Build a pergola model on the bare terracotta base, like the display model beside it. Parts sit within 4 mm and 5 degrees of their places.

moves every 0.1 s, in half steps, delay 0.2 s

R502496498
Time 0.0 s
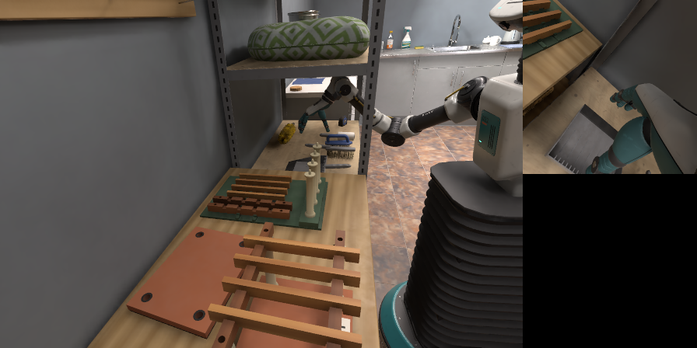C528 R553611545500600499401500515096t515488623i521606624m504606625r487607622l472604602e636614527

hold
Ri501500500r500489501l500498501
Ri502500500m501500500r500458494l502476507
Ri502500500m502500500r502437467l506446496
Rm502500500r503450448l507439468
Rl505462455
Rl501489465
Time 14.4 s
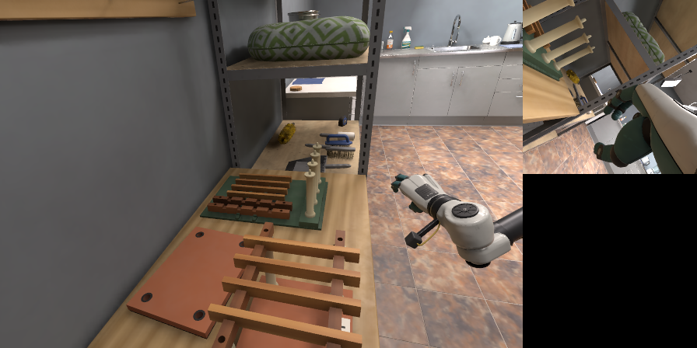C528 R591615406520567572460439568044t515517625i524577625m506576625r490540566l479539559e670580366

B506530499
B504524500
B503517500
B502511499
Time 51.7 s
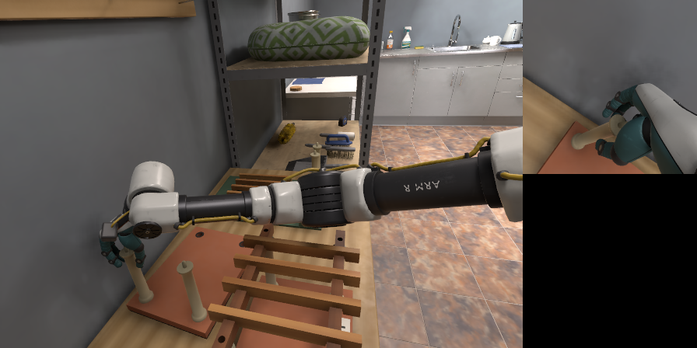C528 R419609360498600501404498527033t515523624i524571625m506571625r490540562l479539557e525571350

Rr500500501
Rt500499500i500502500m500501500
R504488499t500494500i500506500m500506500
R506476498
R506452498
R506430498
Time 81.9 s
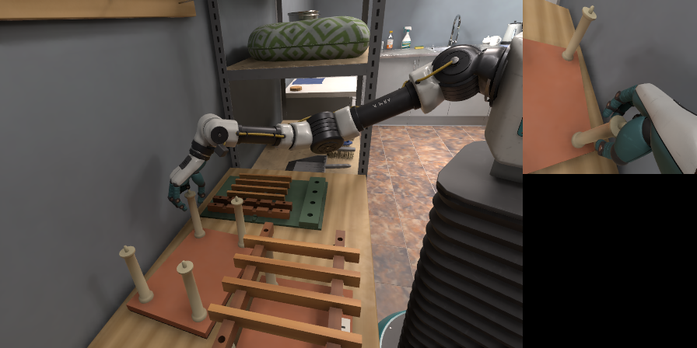C528 R442609414500600501413501451035t515521625i524572625m506572625r490541562l478540557e542572434

R504414500l500500501
R504406500r500499501
R504414500r500499501
R504430500
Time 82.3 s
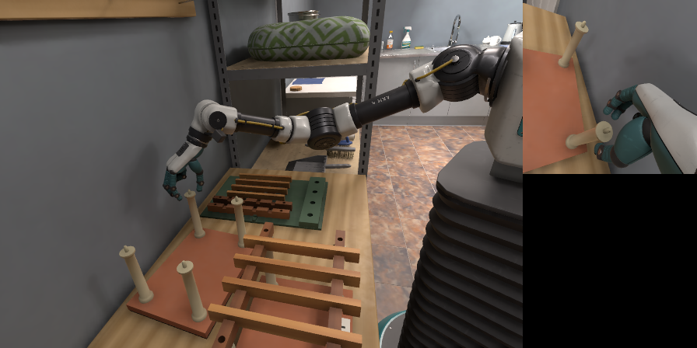C528 R442598414500600501413500451045t514517624i524576626m506577625r490541565l479539559e540569435

R504454500
hold
R504492500
hold
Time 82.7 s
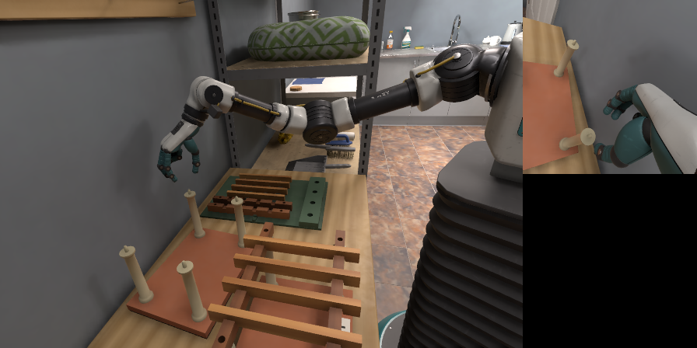C528 R442584414500600501413500451045t514517624i524576626m506577625r490540566l479539560e537563433

hold
Ri500502500
Rt500493501i499509501m500505501r500500503l501499501
Rt500483501i498517501m499514501r499501524l502497513
Rt501476499i497524499m498521501r496526550l499509538
Rt501479498i498517498m498521500r496552551l493540546
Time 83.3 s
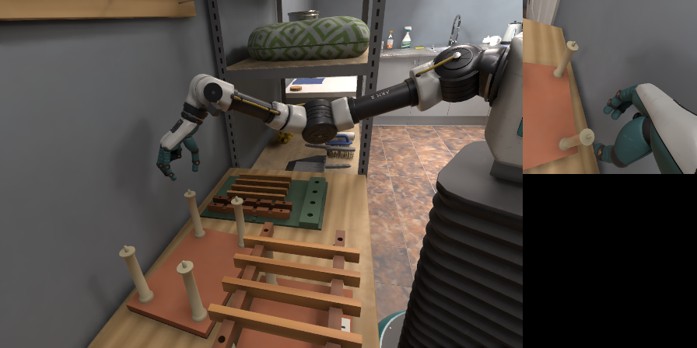C528 R442584414500600501413500451048t514515625i524580626m506578626r490540567l479539560e537563433

Rt501487497i499511497m499516498r498563528l491566526
Rl492552505
Rm500504499r501519498l499524496
Rr501506499l501507497
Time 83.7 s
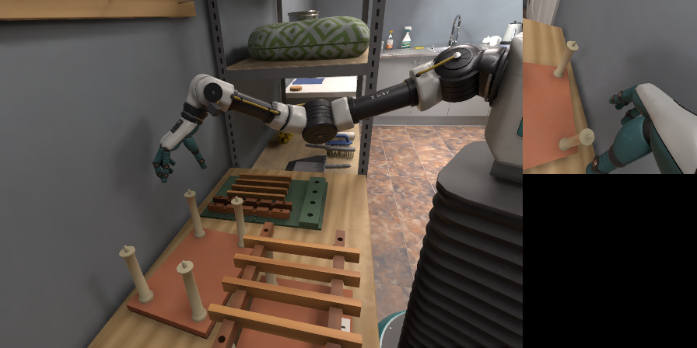C528 R442584414500600501413500451096t515490624i521602626m504603626r486587624l473575609e537563433

Rl502503498
Rl501504498
hold
R506494501t499511502i500497500m500494500r500494500l500498502
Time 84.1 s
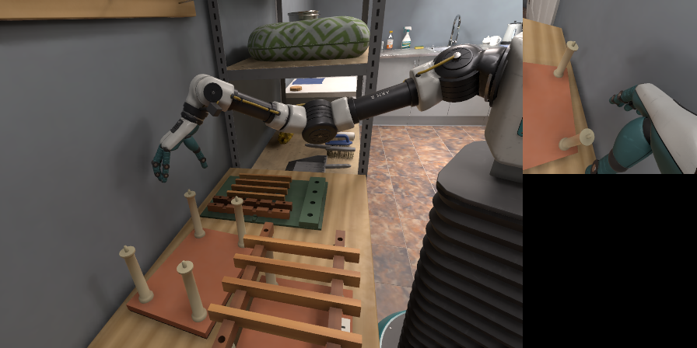C528 R442584414500600501413500451096t516488623i521602625m504607625r488606622l472601604e537563433

R513482505498496500500t499519502i500490500m500488500r500488500l500492504
R521472512498490498500m500488500
R534484523494482497500t500512500i500493498m500488500r500490499l500494503
R549510533491472495500t500512500i500492499m500488500r500489500l500492503
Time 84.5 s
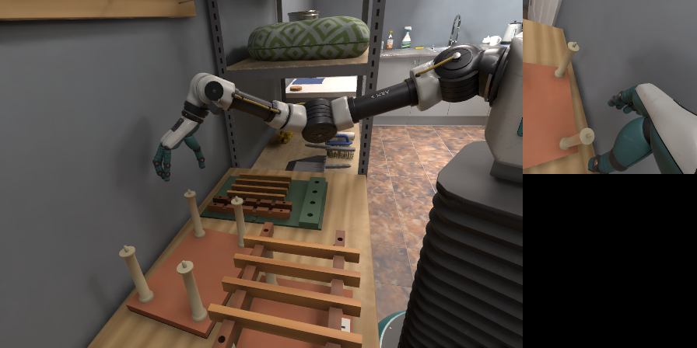C528 R443582414500600500414500449079t515502625i521594627m504598625r488597622l472599605e537563434

R560534542491466493500t500513500i500488500m500488500r500489500l500482503
R565544546491464493500t500512500i500487500m500488500r500488500l500490502
R567556544489464491500t500510500i500488500m500488500r500488500l500488500
R568566542489462489500t500508500i500488500m500488500r500488500l500489500
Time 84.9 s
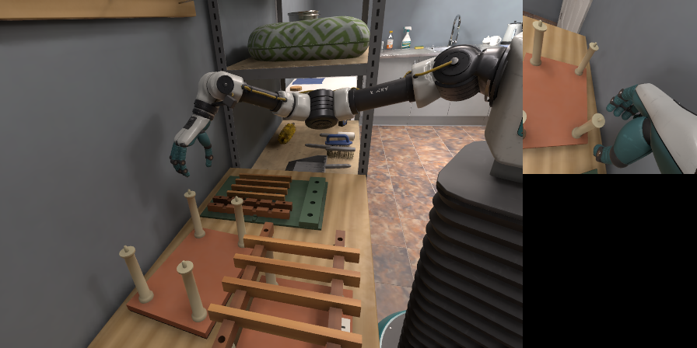C528 R452586421504600496425501434051t515517625i521582625m504583625r488584622l472583610e542560449

R566574542491464489500t500502500i500495500m500490500r500489500l500489500
R564582542493464489500t500503500i500495500m500495500r500495500l501495500
R560588540493466491500t500502499i500498500m499500500r500497500l501498500
R558592537493466491500t501507498i500495499m500500499
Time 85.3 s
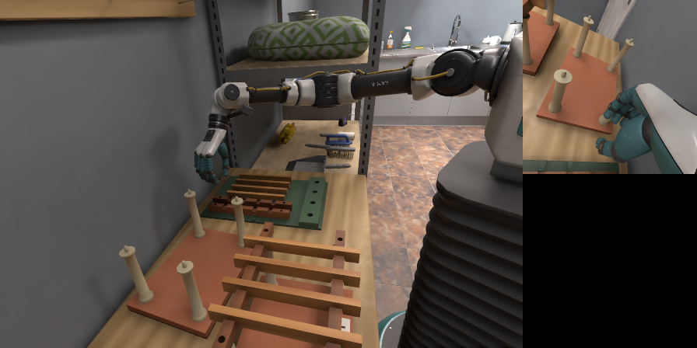C528 R465600429513599492444501417030t515524625i521570625m504569625r488570622l472571610e549550463

R556590535495470490500t500502500i500499500m500499500
R551580529495474490500t501505499i500497499m500497499
R540562522497478492500t501508498i500496499m500496499
R532542515499484494500t500497501i500501501m500500501
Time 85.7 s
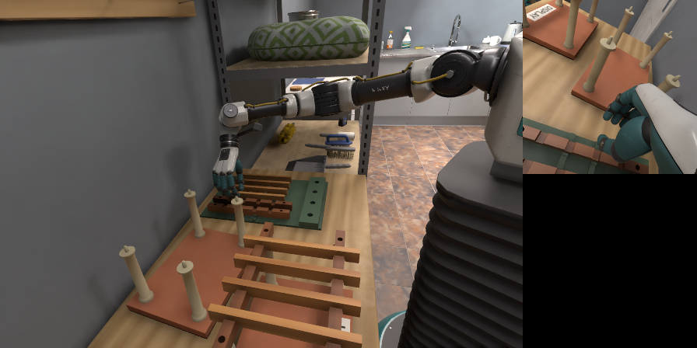C528 R475618437521597491463500407024t515529624i521567625m504568625r488568622l473570609e550556462

R519522506502490498500i500502501m500501501
R512506503
R506496499500500500500
Rt500499500
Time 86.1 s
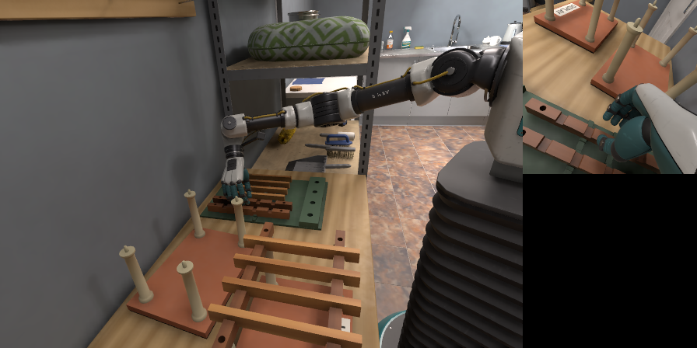C528 R480626440525597493473500404024t515528624i521567625m504567625r488568622l473570609e549563457

hold
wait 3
R506494495
hold
hold
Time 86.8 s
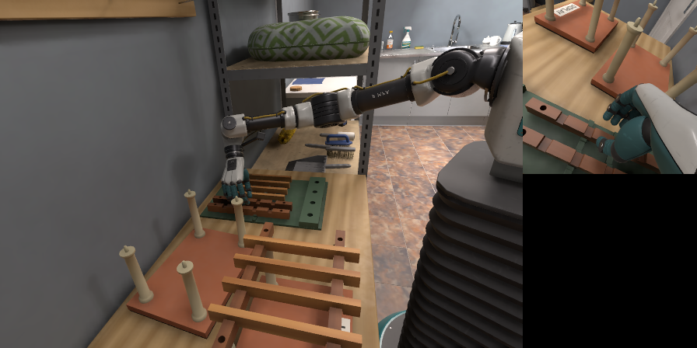C528 R480626440525597492472500404026t515526625i521567625m504567625r488568622l473570609e549563457

hold
R508510499
R510524499
R512536499500502500500
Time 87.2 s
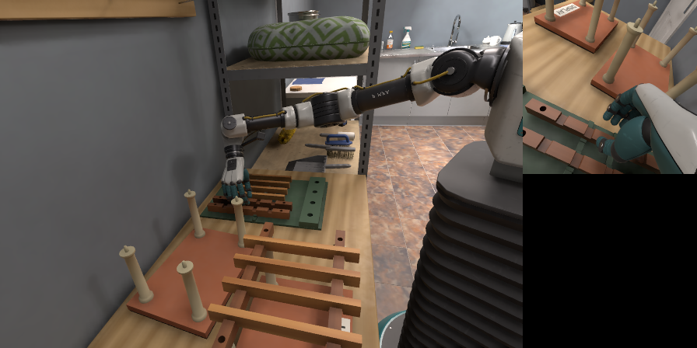C528 R480626440525597492472500404026t515526625i521567625m504567625r488568622l473570609e549563457

R508538499
R508534499
R506526497
R506512497
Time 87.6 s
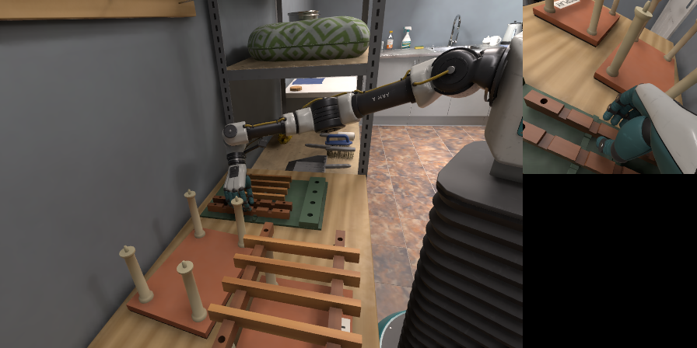C528 R481634440525597492471500404026t515526625i521567625m504567625r488568622l473570609e549566455

hold
hold
Rt500506500i500495500m500495500r500495500l500495500
hold
Rt500506500i500495500m500495500r500494500l500495500
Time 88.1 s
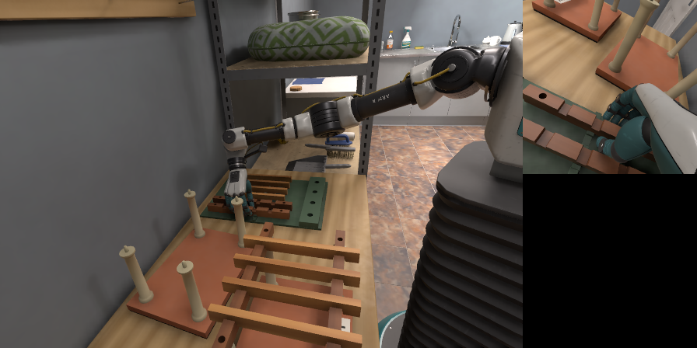C528 R481637440525596492472500404026t515526625i521567625m504567625r488568622l473570609e547568451

Rt500505500i500495500m500495500r500495500l500494500
Rt500500499i500499500m500495500r500495500l500494500
Rt500505498i500498499m500500499r500495500l500495500
Rt501510497i500496499m500500499r500498499
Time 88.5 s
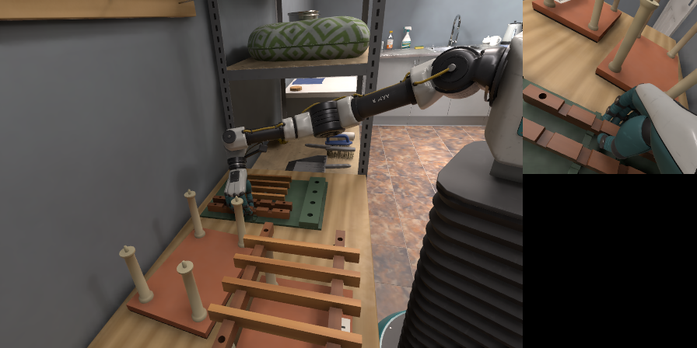C528 R481637440525597492472500404015t515531625i521562626m504562626r488562622l473564610e547568451

Rt501514496i500495498m500499498r500498499
R508496499r500497499
Ri500494498m500497499r500498499l500498499
Rr500497499
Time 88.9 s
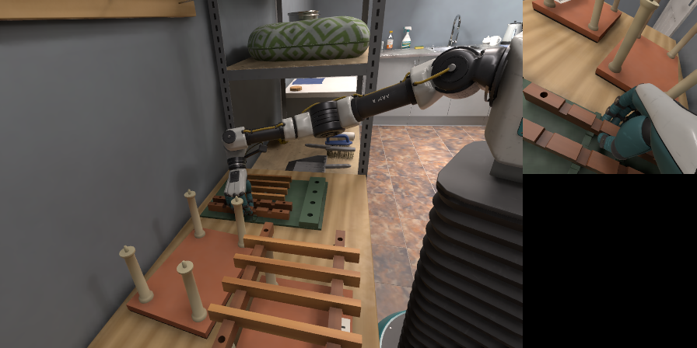C528 R481637440525597492472500404014t515532624i521561626m504562625r488560622l472560610e547568451

hold
Rl501499500
hold
R506486499
R506472499
R504448500
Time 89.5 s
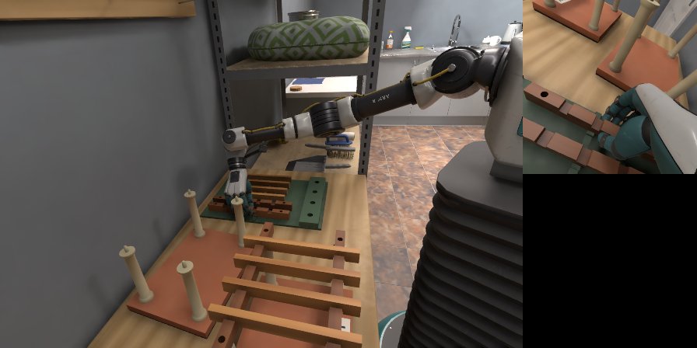C528 R481637440525597492472500404014t515533624i521561625m504561625r487560622l473560610e547568451

R504428498502502500500
R495410488500510500500
R480400478498524496500
R465396469495534492500
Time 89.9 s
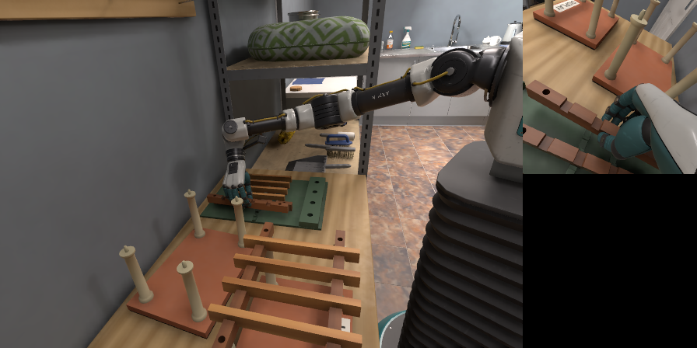C528 R480627440525597493471500404014t516533624i521562625m504561625r487560622l473559609e549564457

R457394466495538492500
R457398466495538492500
R457398466495538494500t499511497i499493498
R460400462495538494500
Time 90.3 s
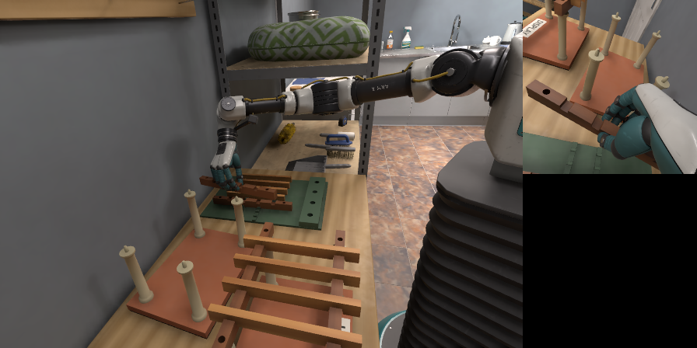C528 R473608434527595485451500413014t516533624i521562625m504561625r487560622l473559609e549555462

R464406457496538496500
R467412449498540496500
R468418441498540498500
R473428430500540500500
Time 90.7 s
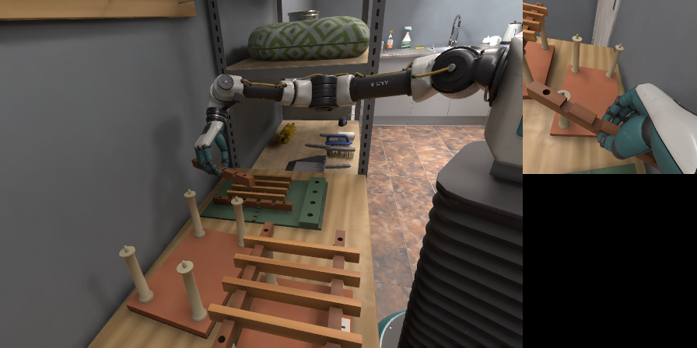C528 R464589426525594475430500429014t516533624i521561625m504561625r487560622l473559609e547551461

R478440418502540502500
R483454409504538504500
R487468405506538503500
R484482413506538503500
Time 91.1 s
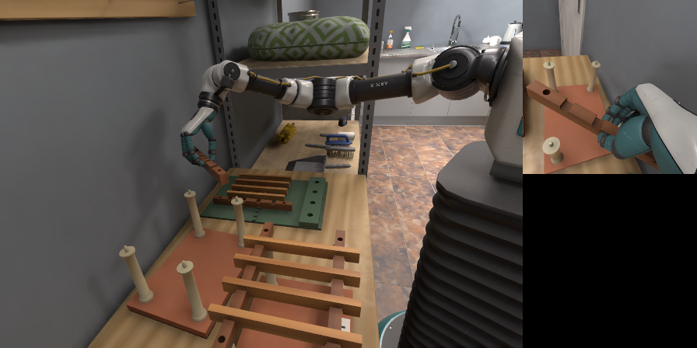C528 R458576412518594470413501450014t516533624i521561625m504561625r487560622l473559609e546553458

R477492424506540503500
R470504439506540503500
R465512451506538501500
R462520463504538500500
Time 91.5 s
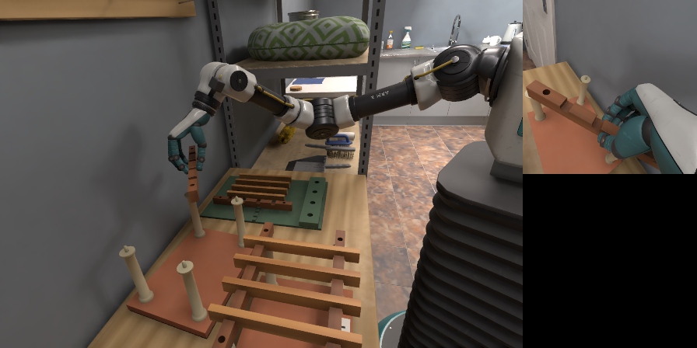C528 R453573395508595471403500474014t516533624i521561625m504561625r487560622l473559609e541564442

R457526476504538500500t498511497r501497499l500499500
R454532484504540502500
R453534489504540502500
R453536490504538500500
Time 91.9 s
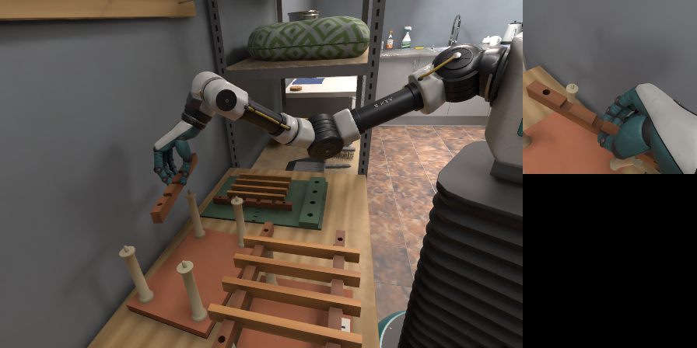C528 R444578388501596472400501500014t515532624i521561625m504561625r488559622l473558609e538570422

R455534492504536500500
R463530494502530500500
R473524495502522502500
R484516500502514502500
